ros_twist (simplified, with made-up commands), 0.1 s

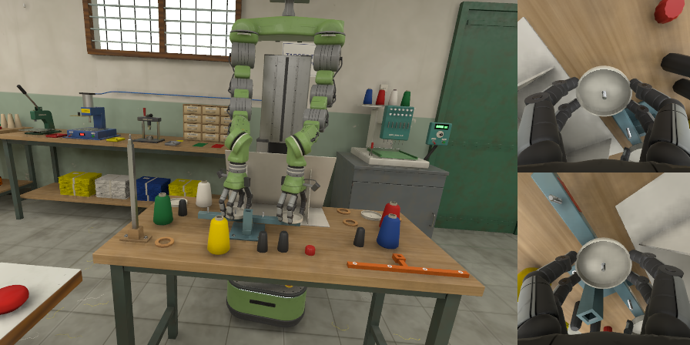R 564 -77 64, 0 0 -100, -93 38 0, 72, tips 19 -45 147, 18 44 147, -18 43 147, -18 -44 146. L 536 121 65, 0 0 -100, 92 -38 0, 71, tips 19 44 146, 18 -43 147, -18 -43 147, -18 44 147. Base. Camera 1458 158 452, -95 -17 -25, -19 98 6

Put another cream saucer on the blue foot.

right_twist: {linear: {x: 0.000, y: 0.000, z: 0.000}, angular: {x: 0.00, y: 0.00, z: 0.00}}
right_gripper: {position: 0.071}
right_thumb: {thumb_x: 0.002, thumb_y: -0.089, thumb_z: 0.009}
right_index: {index_x: 0.000, index_y: 0.141, index_z: 0.010}
right_middle: {middle_x: 0.000, middle_y: 0.149, middle_z: 0.011}
right_ring: {ring_x: 0.000, ring_y: -0.157, ring_z: 0.010}
left_twist: {linear: {x: 0.000, y: 0.000, z: 0.000}, angular: {x: 0.00, y: 0.00, z: 0.00}}
left_gripper: {position: 0.070}
left_thumb: {thumb_x: 0.002, thumb_y: 0.086, thumb_z: 0.002}
left_index: {index_x: 0.000, index_y: -0.139, index_z: 0.010}
left_middle: {middle_x: 0.000, middle_y: -0.138, middle_z: 0.012}
left_ring: {ring_x: 0.000, ring_y: 0.152, ring_z: 0.010}
cmd_vel: {linear: {x: 0.000, y: 0.000}, angular: {z: 0.00}}
